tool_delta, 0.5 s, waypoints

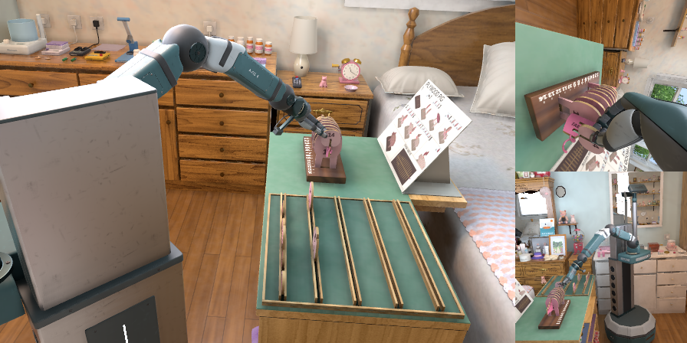R 227 534 1222, 78 62 -4, -4 11 99, 0, tips 16 39 124, 20 55 125, 5 53 125. Base. Camera 706, 2 49 87, 100 -3 0

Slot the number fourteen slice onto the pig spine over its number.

R511501508500500500499t499516494i500492497m499491496
